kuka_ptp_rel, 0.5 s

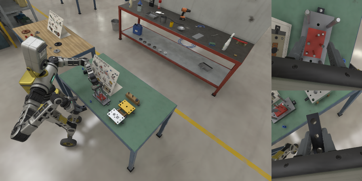R joints 127 81 -96 124 -78 84 20, 393 -291 1160, 45 21 -86, 42 -91 0, 26. L joints 67 30 -73 102 -118 75 23, 491 31 941, 31 -31 -90, -71 -70 0, 52. Torso joints 435. Base. Camera 736 -887 2108, 8 63 -77, 100 -5 7

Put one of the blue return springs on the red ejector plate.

R: PTP_REL {A1 0.04, A2 -0.09, A3 0.03, A4 0.04, A5 0.01, A6 0.04, A7 0.12}
R: GRIP(13.6)
L: PTP_REL {A1 4.65, A2 7.91, A3 5.78, A4 9.81, A5 8.20, A6 7.70, A7 2.14}
